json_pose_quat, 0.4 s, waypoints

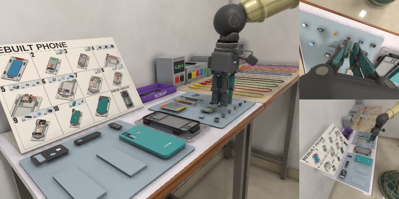R 644 -289 933, 7 0 -100, 3 100 0, 15. Camera 370 319 1140, 67 -69 -29, -73 -68 -7
{"arm": {"position": [0.644, -0.289, 0.933], "rotation": [0.034, 0.013, 0.999, 0.002], "gripper": 0.015}}

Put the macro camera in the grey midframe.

{"arm": {"position": [0.640, -0.298, 0.921], "rotation": [0.032, 0.013, 0.999, -0.002]}}
